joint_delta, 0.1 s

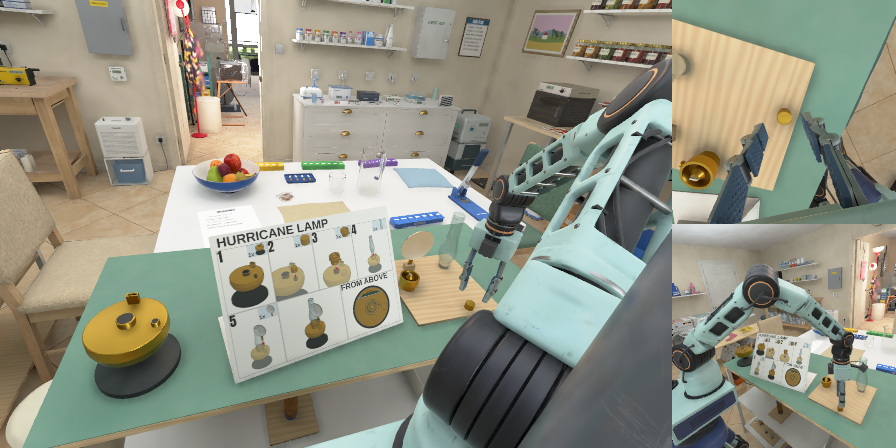R joints 64 52 30 91 -33 46 -142, 427 -377 79, 0 0 -100, -85 -52 0, 50. Torso joints 404. Base. Camera -82 209 635, 81 -29 -51, -29 -95 8

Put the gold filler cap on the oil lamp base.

R488532482496485469511500
